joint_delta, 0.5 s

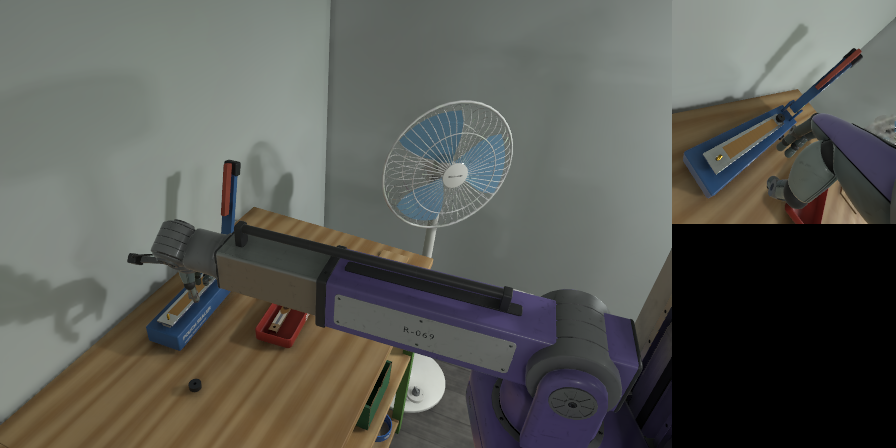R joints 17 91 156 -36 -80 76, 697 -293 148, 0 -1 -100, 1 -100 1, 36, tips 14 22 122, 24 73 123, 7 73 123, -8 31 78, -18 32 70. Torso joints 646. Base. Camera 385 493 860, 3 -83 -56, -100 -6 4

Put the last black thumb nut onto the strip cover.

R434472432528605392501t500500500i500501500m500500500r500499499l500500501 B500500500
